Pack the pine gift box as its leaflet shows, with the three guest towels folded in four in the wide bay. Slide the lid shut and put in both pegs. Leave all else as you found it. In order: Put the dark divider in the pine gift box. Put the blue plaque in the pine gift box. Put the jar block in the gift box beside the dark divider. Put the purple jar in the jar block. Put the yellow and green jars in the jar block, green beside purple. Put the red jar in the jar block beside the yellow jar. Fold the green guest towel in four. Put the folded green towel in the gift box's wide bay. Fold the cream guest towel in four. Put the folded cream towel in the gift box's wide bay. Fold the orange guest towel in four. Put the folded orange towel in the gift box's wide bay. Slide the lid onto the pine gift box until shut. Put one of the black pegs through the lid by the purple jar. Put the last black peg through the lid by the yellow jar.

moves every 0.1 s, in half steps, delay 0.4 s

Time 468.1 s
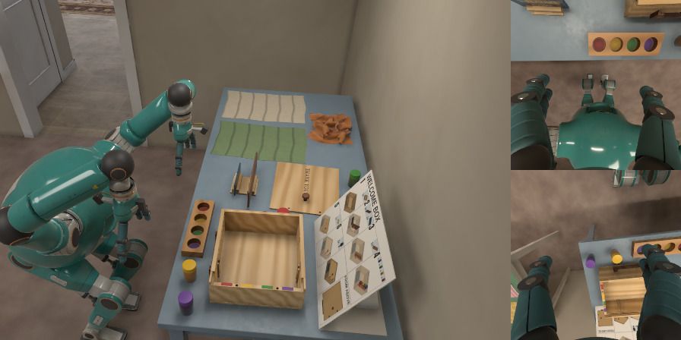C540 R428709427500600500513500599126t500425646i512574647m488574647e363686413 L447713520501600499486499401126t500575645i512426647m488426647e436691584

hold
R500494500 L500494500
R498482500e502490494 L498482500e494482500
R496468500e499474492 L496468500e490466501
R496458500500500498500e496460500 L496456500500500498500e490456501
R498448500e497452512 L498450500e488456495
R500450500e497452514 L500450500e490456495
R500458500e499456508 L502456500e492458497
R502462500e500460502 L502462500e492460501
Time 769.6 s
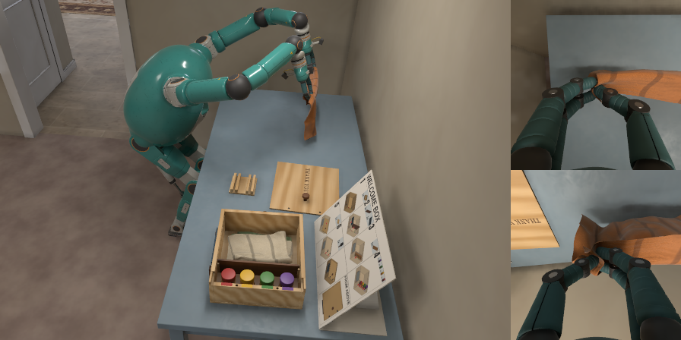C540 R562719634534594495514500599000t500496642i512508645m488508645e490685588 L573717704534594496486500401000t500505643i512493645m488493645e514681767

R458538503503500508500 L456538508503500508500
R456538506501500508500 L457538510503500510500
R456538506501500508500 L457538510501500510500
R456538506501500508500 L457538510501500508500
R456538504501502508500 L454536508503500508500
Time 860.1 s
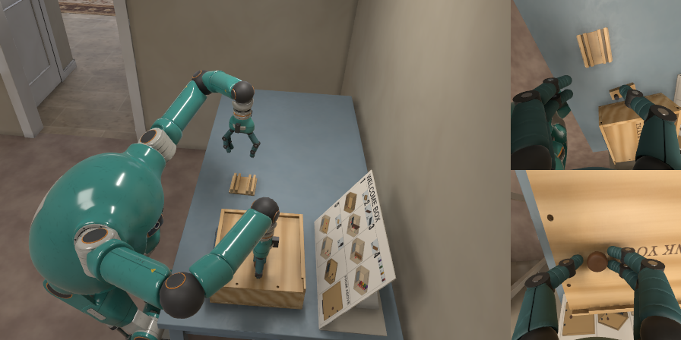C540 R510747435498600504506496600035t500472645i512524646m488524647e467691372 L494722543500600500592500461069t500544646i512458647m488458647e457688602

R500504498t500494501
Rt500496501
Rt500498501
Rt500500501
Rt500501501
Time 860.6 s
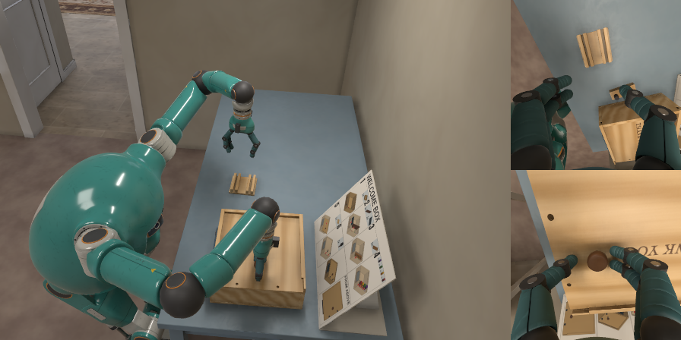C540 R510747435498600504506496600048t500463646i512528646m488529647e468691372 L494722543500600500592500461069t500544646i512458647m488458647e457688602

Rt500502500
R500496496t500503500 L498500506500496500500
R500482496t500504500 L497500514500492500500
R500466498t500504500 L496500524500486500500
R500458498t500504499 L496500530500482500500
R500460500 L497500532500482500500
R500466506 L497500532500480500500
R501474516500510500500 L495500535500480500500
R502482524500522500500m500499500 L495500535500482500500
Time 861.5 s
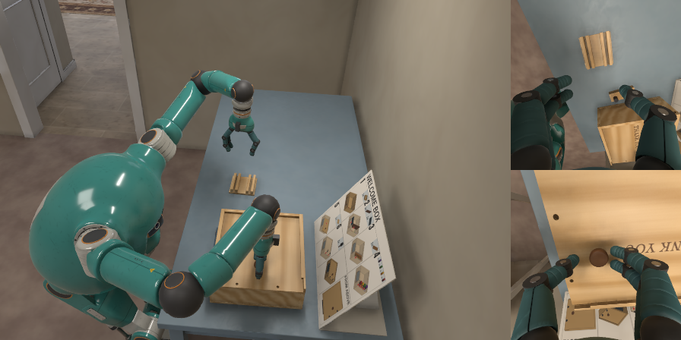C540 R510743434498600504506496600044t500467646i512529646m488529647e467690372 L494722545500600500594500467069t500544646i512458647m488458647e454689604

R503490538498530500500e512484529 L495500533500482500500
R504496550498536500500e517482539 L495500533502480500500
R506498554498538500500e517484541 L497500534502480500500
R506500554500538500500t500501500i500499500 L497500532500480500500
R505500556500538500500 L495500533500482500500
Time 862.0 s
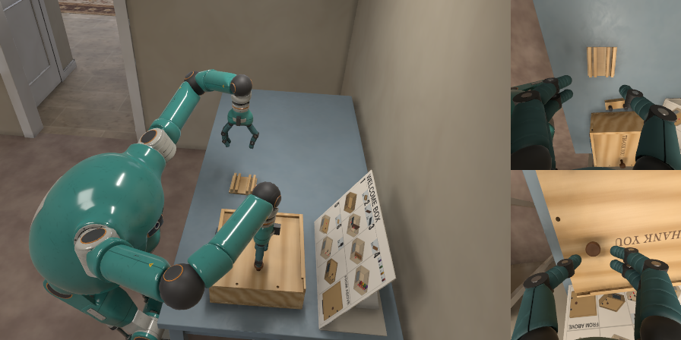C540 R511735437498600505514496599042t500470645i512529646m488529647e468687375 L492722555500600500599500484069t500544646i512458647m488458647e448692607

R504500554498538500500 L495498533500482500500
R506500554498538500500 L496500526500484500500
R504500554500536500500t500501500m500499500 L498500520500488500500
R505500556500538498500e510486547 L499500512
R507498556500538498500e508484552
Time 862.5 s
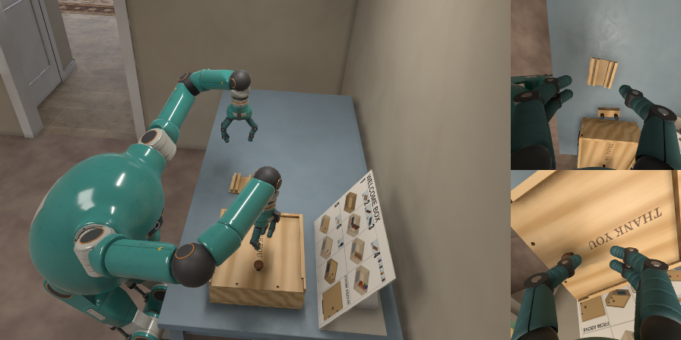C540 R512734451499600504548497588040t500470645i512528646m488528647e473683386 L491722564500600500600500503069t500544646i512458647m488458647e442695610

R504498554500538500500e508488552
R504500554500538500500t500501500i500499500
R506500554498538500500t500503500i500498500m500497500 L500500500500498500500
R506500554498538500500t500501500i500499500m500499500
R505500556500538500500
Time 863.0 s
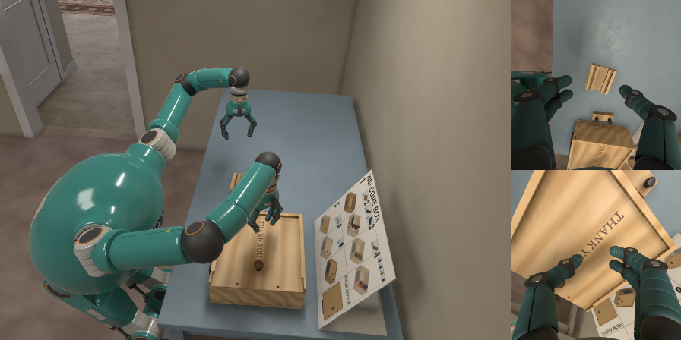C540 R513734467500600503576498565039t500471645i512528646m488527647e476680400 L490722568500600500599500512069t500544646i512458647m488458647e439696611

R505498556500538498500
R504500554500536498500e499494558
R504502552500536500500i500499500e497496558
R504506550500532500500
R504514546500524500500t500501500m500499500
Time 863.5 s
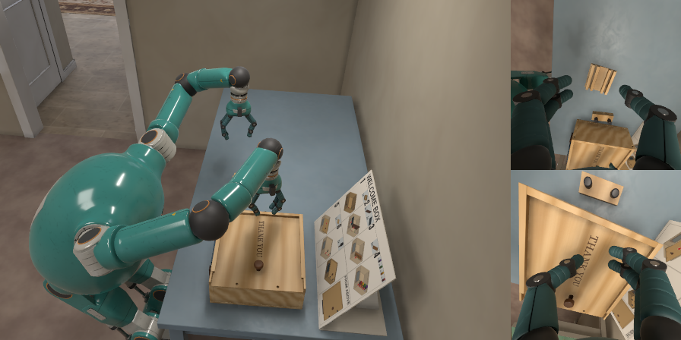C540 R515734482499600501594500534036t500473645i512527646m488526647e478679415 L490722568500600500599500513069t500544646i512458647m488458647e439696611

R504522544500516500500
R503530542500512500500i500499500
R505534540500510498500
R505536538500508498500
R502536528500506500500
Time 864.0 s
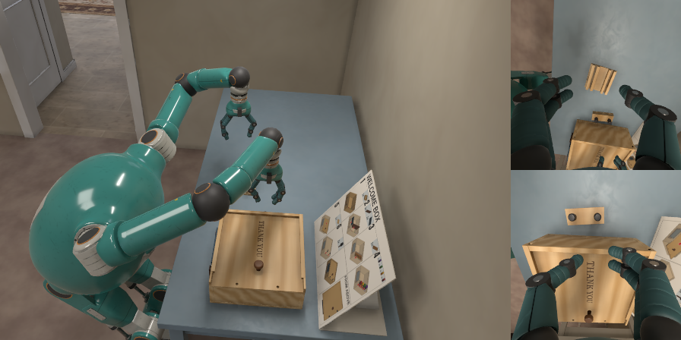C540 R516736495500600501600500504036t500473645i512526646m488526647e478679431 L490722568500600500599500513069t500544646i512458647m488458647e439696611

R501536518
R501536508e502512506
R500538502e504510500
R500534502
R500532502
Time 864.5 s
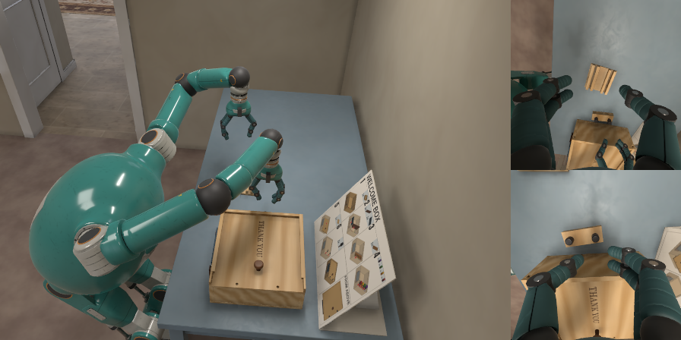C540 R517745506499600500600501495034t500474645i512525646m488525647e478686441 L490722568500600500599500513069t500544646i512458647m488458647e439696611

R500520500
hold
hold
R500500500
hold
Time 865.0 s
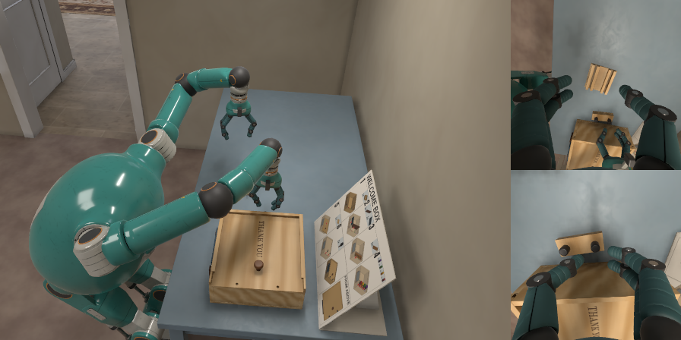C540 R517754507500600500600501494034t500474645i512525646m488525647e480690442 L490722568500600500599500513069t500544646i512458647m488458647e439696611

hold
R498512500t500501500m500499500
R496524502t500505499i500497499m500496499
R496530502500500498500t500502500i500499500m500498500
R496530502t500508498i500494499m500493498
R498526500t500501500i500500501m500499500
R500522500t500506498i500496499m500495499
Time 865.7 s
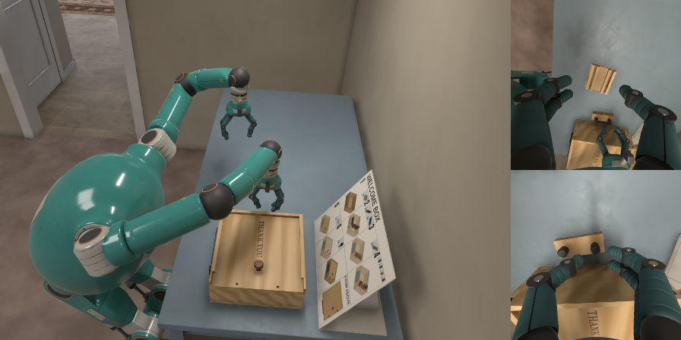C540 R517756507500600500600500494034t500474645i512525646m488525647e480690442 L490722568500600500599500513069t500544646i512458647m488458647e439696611

R500518500t500498501i500500501m500501501
R500516500t500503500i500497500m500498500
R500510500t500497502i500500501m500502501
Rt500498501
hold
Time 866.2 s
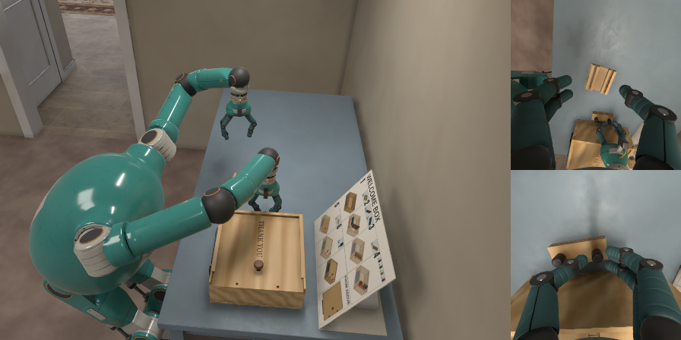C540 R516763507500600500600500494024t500480644i512522646m488520646e481694441 L490722568500600500599500513069t500544646i512458647m488458647e439696611

hold
Rt500502500i500498500m500499500
Rt500507498i500495499m500495499
Rt500501500i500499500m500499500
Rt500508497i500493498m500493498
Rt500500501i500499500m500499500
Rt500505499i500495499m500496499
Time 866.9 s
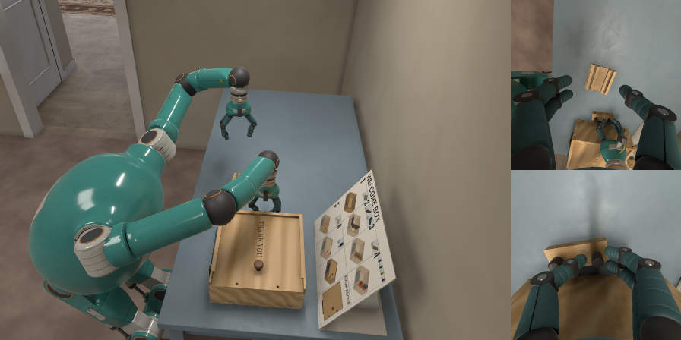C540 R516766507500600500600500494025t500478645i512521647m488521647e482695441 L490722568500600500599500513069t500544646i512458647m488458647e439696611

Rt500497502i500502501m500502501
Rt500498501m500501501
Rt500499501i500501501m500501501
Rt500506498i500496499m500496499
Rt500502500i500499500m500499500
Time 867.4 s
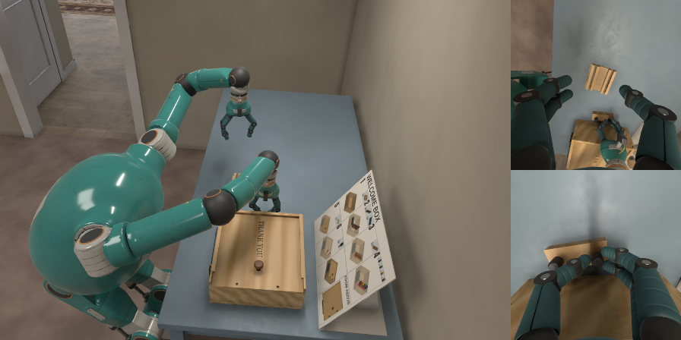C540 R516766507500600500600500494015t500484644i512516646m488516646e482695441 L490722568500600500599500513069t500544646i512458647m488458647e439696611

Rt500507497i500494498m500494498
Rt500499500i500501500m500501500
Rt500507497i500494498m500494498
Rt500513494i500489496m500489496
Rt500519491i500485494m500484494
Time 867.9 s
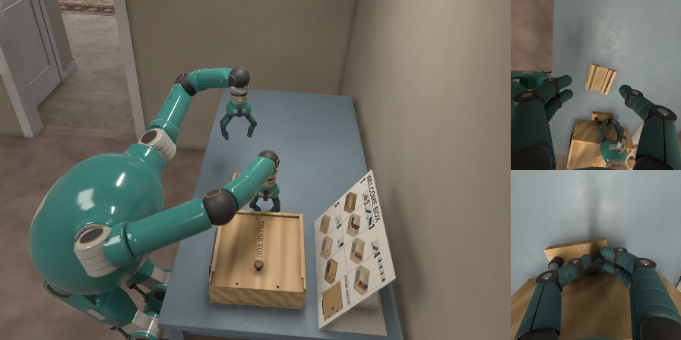C540 R516766507500600500600500494012t500486645i512515646m488515646e482695441 L490722568500600500599500513069t500544646i512458647m488458647e439696611

Ri500486494m500485494
Rt500518491i500486494
Rm500486494
hold
Ri500485494
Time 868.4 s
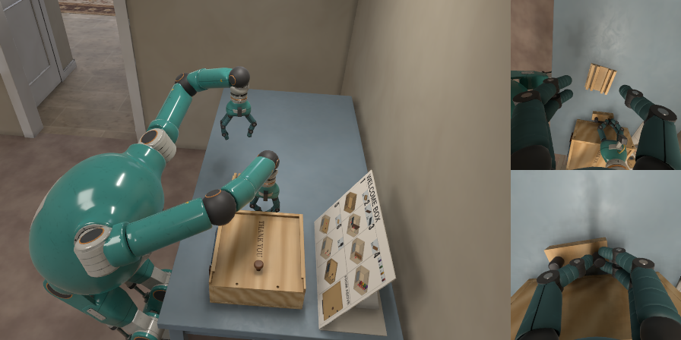C540 R516766507500600500600500494006t500489643i512512645m488512645e482695441 L490722568500600500599500513069t500544646i512458647m488458647e439696611

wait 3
R500492500
R500486500
R500482500e494484500
R500482500
R500482500
R500482500
R500482500
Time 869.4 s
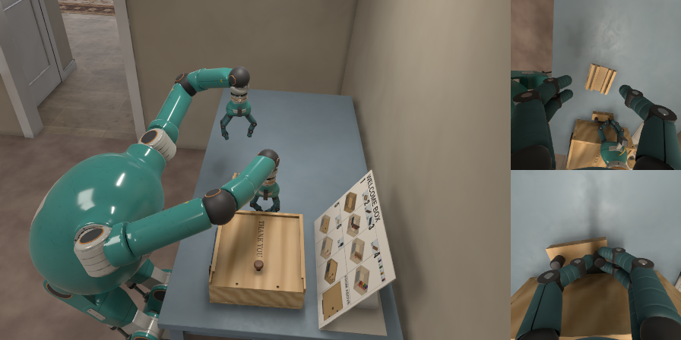C540 R516764507500600500600500494005t500489643i512512645m488512645e481694441 L490722568500600500599500513069t500544646i512458647m488458647e439696611

R500484500
hold
R500498500
hold
hold
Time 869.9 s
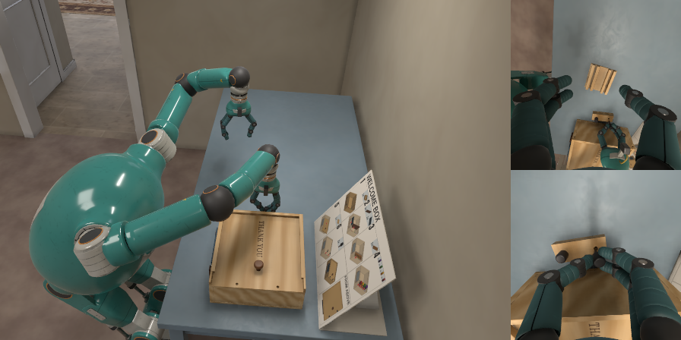C540 R516759507500600500600500494005t500489643i512512645m488512645e480691442 L490722568500600500599500513069t500544646i512458647m488458647e439696611

R500488500
R500474500
R500456500
R498446500
R498438500
R500436500e485470509
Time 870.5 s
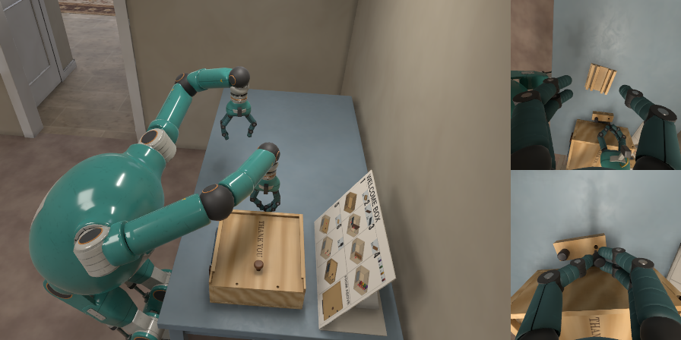C540 R516757507500600500600500494005t500489643i512512645m488512645e480690442 L490722568500600500599500513069t500544646i512458647m488458647e439696611

R500438498
R499442492 L500500500
R500456478
R503470462500502498500
R503484444498502496500
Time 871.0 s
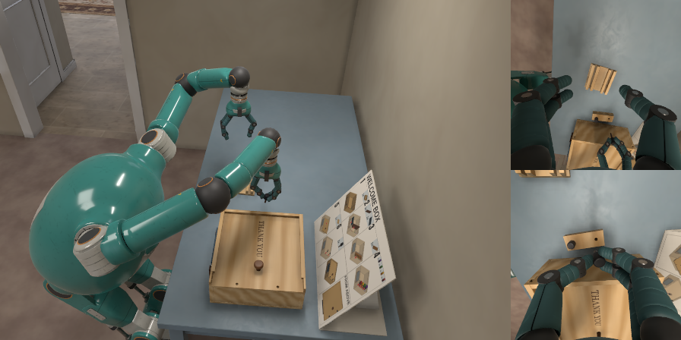C540 R516742507501600500600499494005t500489643i512511645m488512645e477684443 L490722568500600500599500513069t500544646i512458647m488458647e439696611

R506494429498500496500e502476430
R508500423498500496500
R506500423
R506500421500500496500
R508498421500500496500
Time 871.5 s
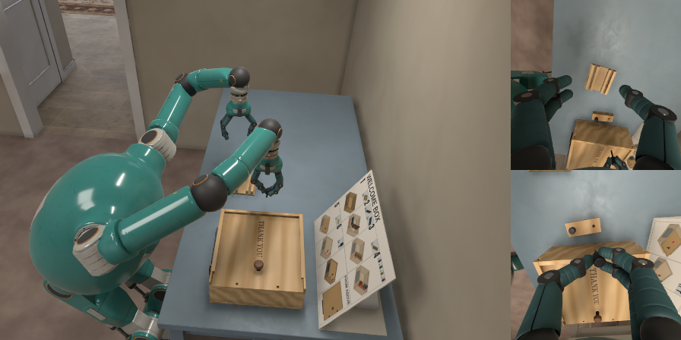C540 R517732499502600500600498494005t500489643i512511645m488512645e476678435 L490722568500600500599500513069t500544646i512458647m488458647e439696611

R506498423498500496500e489490433
R506500423498500496500e485490437
R506498423498500496500e483494435
R506500423498500496500t500517492i500485493e483498437
R506500423e481500437
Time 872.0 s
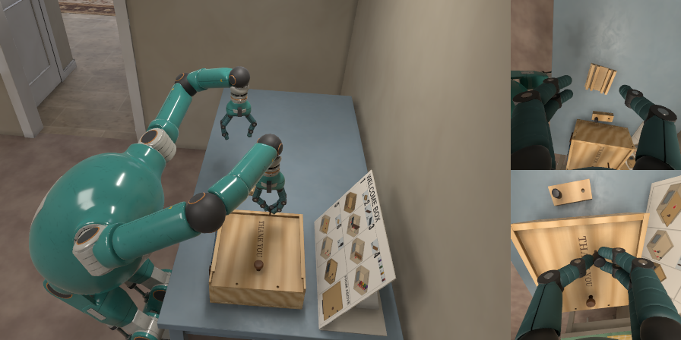C540 R519731478506600499600494494005t500489643i512511645m488512645e476674414 L490722568500600500599500513069t500544646i512458647m488458647e438696611

R508500423498500496500e479502440
R508498423498500496500e477504442
R506498423498500496500e475504444
R506500425498500496500e476506446
R504502429e476506452
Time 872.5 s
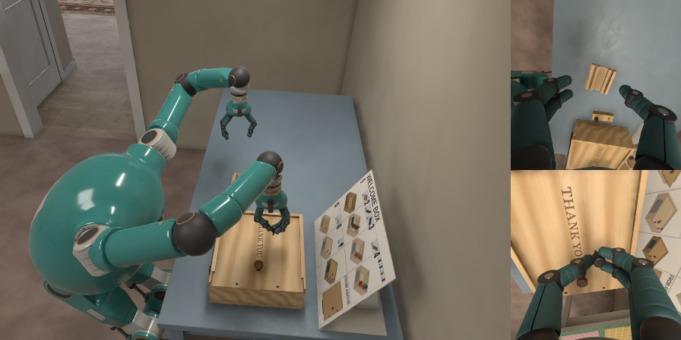C540 R520731457510599498599490494005t500489643i512511645m488512645e471673396 L490721568500600499599500513069t500544646i512458647m488458647e439696611

R503506438500500498500
R504508448
R503514458498500498500
R501518462
R501520464
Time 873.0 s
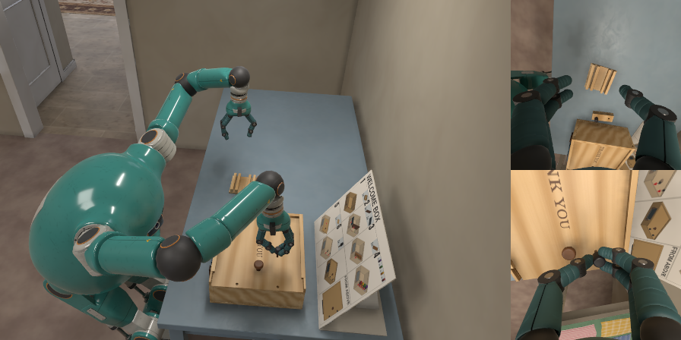C540 R522731436514599496599486494005t500489644i512511645m488512645e465674381 L490721568500600500599500513069t500544646i512458647m488458647e439696611

R499520468
R500520478
R501520490
R500520496
R500518498
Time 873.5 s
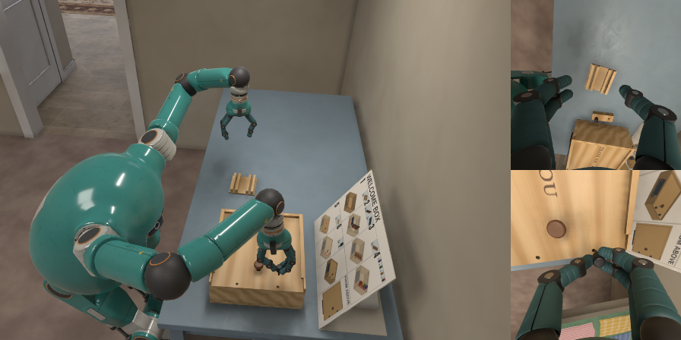C540 R523735424516599496599484494005t500489644i512511645m488512645e461678373 L490722568500600500599500513069t500544646i512458647m488458647e439696611

R500510500
hold
R500500500
hold
hold
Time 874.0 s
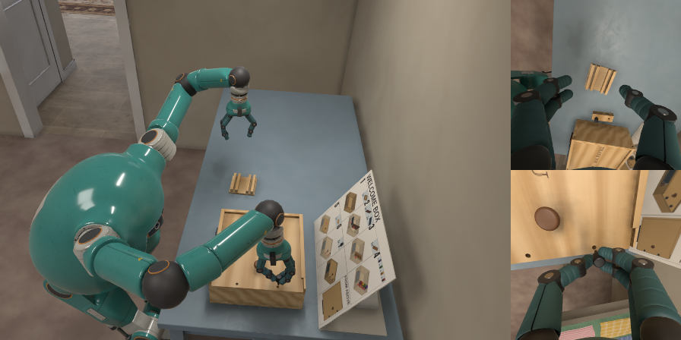C540 R523741421515599496599484494005t500489644i512511645m488512645e460680370 L490722568500600500599500513069t500544646i512458647m488458647e439696611

R500502502502500502500
R500504502
R500506502500500502500
R500508500500500502500
R500508500500500502500
R500506500500500502500
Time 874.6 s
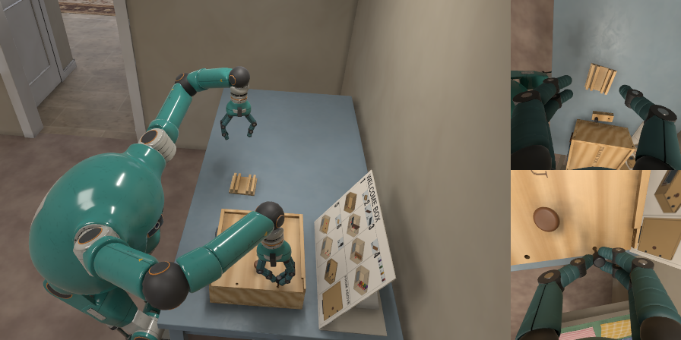C540 R523741421515599496599485494005t500489644i512511645m488512645e460681370 L490722568500600500599500513069t500544646i512458647m488458647e439696611

R500502502500500502500
hold
R500500500
hold
hold
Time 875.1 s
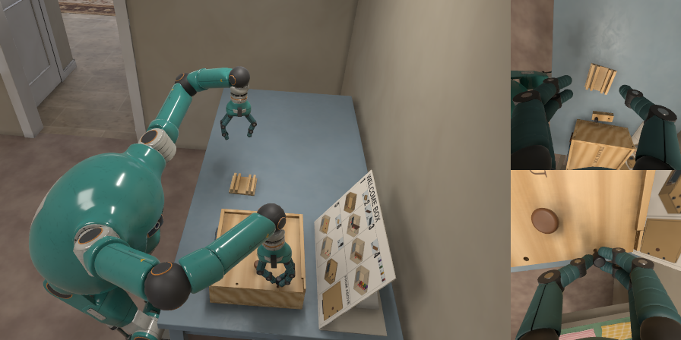C540 R523743421513599497599487494005t500489644i512511645m488512645e461681371 L490722568500600500599500513069t500544646i512458647m488458647e439696611

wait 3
R500502500e496494500
R500504500
R498506500
R500506500
R500506500
R500506500
R500506500
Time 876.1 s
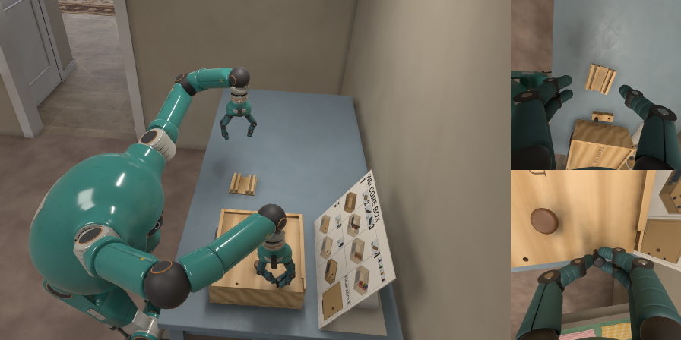C540 R523743421513599497599487494005t500489644i512511645m488512645e461681371 L490722568500600500599500513069t500544646i512458647m488458647e439696611

R500506500
R500506500
R500506500
hold
hold
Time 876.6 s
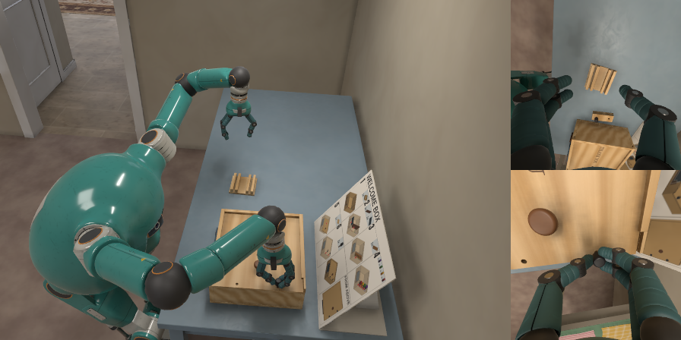C540 R522745421513599497599487494005t500489644i512511645m488512645e461681371 L490722568500600500599500513069t500544646i512458647m488458647e439696611

hold
R502502500
R502504500
R500506500
R500506500
R500506500
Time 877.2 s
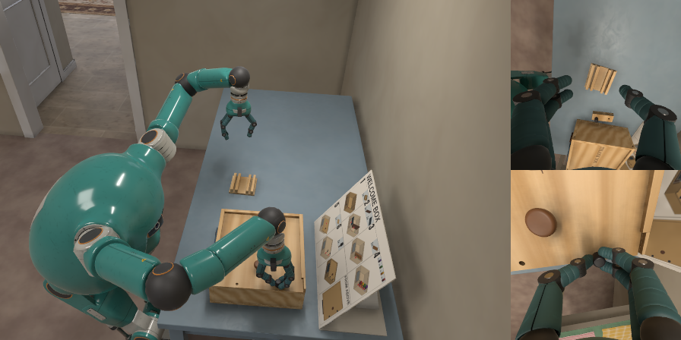C540 R522746421513599497599487494005t500489644i512511645m488512645e462682371 L490722568500600500599500513069t500544646i512458647m488458647e439696611

R500506500
R500506500
R500508500
R500510500
hold
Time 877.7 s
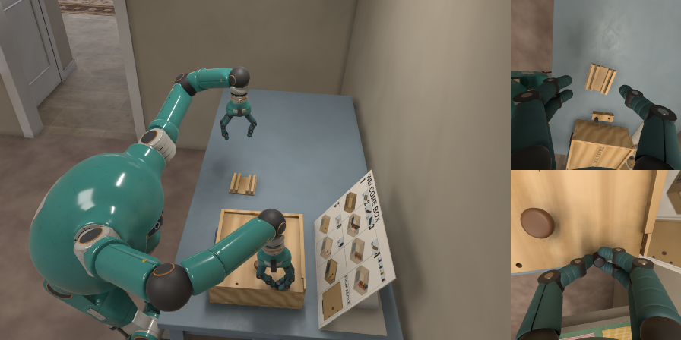C540 R523748421513599497599487494005t500489644i512511645m488512645e462682371 L490722568500600500599500513069t500544646i512458647m488458647e439696611

R500512500
R500514500
hold
R502516500
Rt500515493i500484492
hold
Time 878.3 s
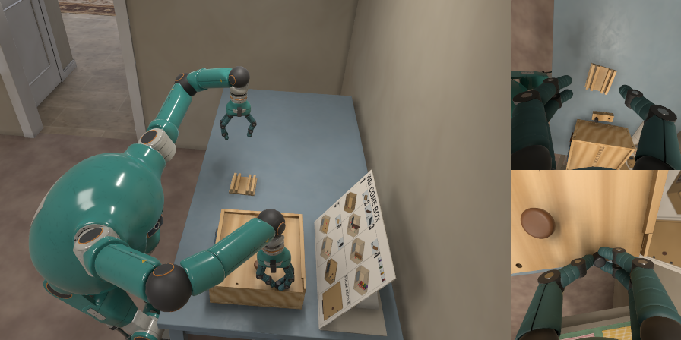C540 R522748421513599497599487494005t500490643i512512645m488512645e462683370 L490722568500600500599500513069t500544646i512458647m488458647e439696611

hold
R502512500
R502508500
R500506500
R500502500
R500500500
R500500500
R500498500
hold
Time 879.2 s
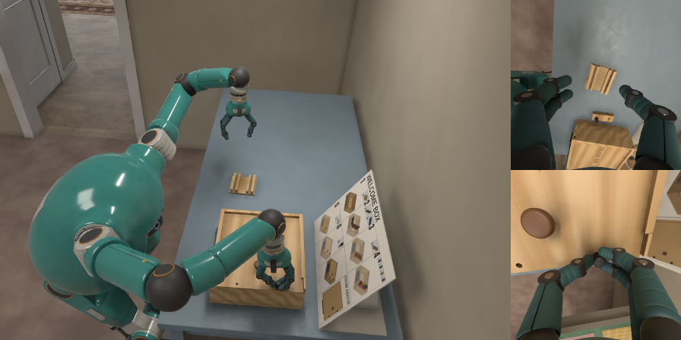C540 R523748421513599497599487494005t500490643i512512645m488512645e462683370 L490722568500600500599500513069t500544646i512458647m488458647e439696611

hold
hold
hold
R500498500
R500496500
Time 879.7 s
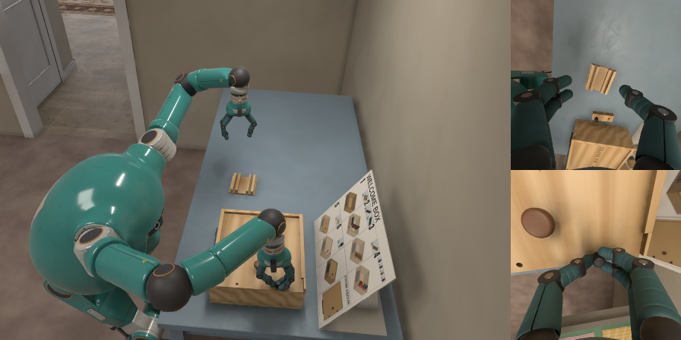C540 R523747421513599497599487494005t500489644i512511645m488512645e462683370 L490722568500600500599500513069t500544646i512458647m488458647e439696611

hold
R500498500
R500498500
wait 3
R500502500
R500504500
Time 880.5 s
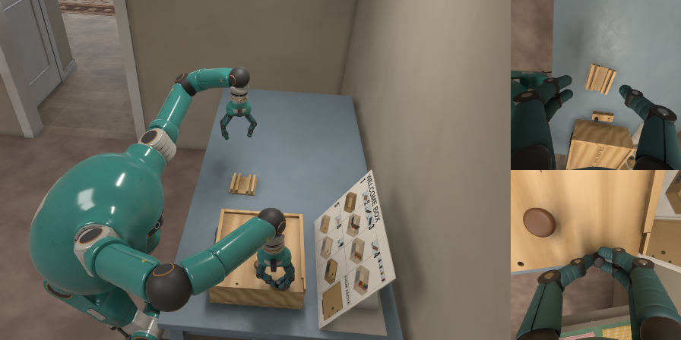C540 R523747421513599497599487494005t500489644i512511645m488512645e462682370 L490722568500600500599500513069t500544646i512458647m488458647e439696611

R500504500
R500504500t500513494i500488495m500489496
Rt500504499i500496499m500496499
Rt500499500i500501500m500501500
Rt500498500i500502500m500502500
Rt500497500i500503500m500503500
